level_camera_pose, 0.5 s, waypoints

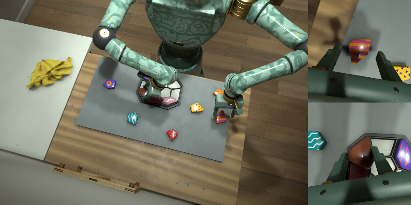R -73 1016 403, -47 88 0, 2 1 100, 49. L 297 1020 287, -2 94 -34, -100 0 7, 71. Base. Camera 1097, -3 95 32, 100 3 0
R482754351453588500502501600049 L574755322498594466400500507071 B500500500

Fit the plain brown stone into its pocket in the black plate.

R482759350452588500502501600044 L574762320496594466400499508071
